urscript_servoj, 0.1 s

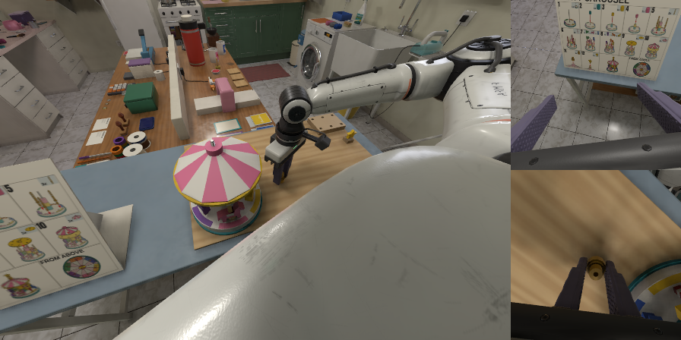R joints 100 74 -114 127 84 -77 -138, 344 -313 41, 0 0 -100, -19 98 0, 29. L joints 124 117 -52 137 117 -109 25, 234 419 351, 65 0 -76, 0 -100 0, 128. Torso joints 395. Base. Head -37 52. Camera 130 -46 497, 49 -38 -78, -61 -80 0
servoj([1.7531, 1.2929, -1.9944, 2.2141, 1.4641, -1.3428, -2.4090]) # right
rq_move(198) # right
servoj([2.1721, 2.0417, -0.9128, 2.3908, 2.0394, -1.9107, 0.4447]) # left
rq_move(0) # left
set_torso([0.395])
set_base([0.000, 0.000, 0.0000])
set_head([-0.6512, 0.9014])

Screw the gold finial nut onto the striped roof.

servoj([1.8360, 1.3038, -1.9104, 2.2332, 1.5780, -1.4628, -2.4232]) # right
rq_move(255) # right
set_base([0.000, 0.000, -0.0002])
set_head([-0.6491, 0.9010])
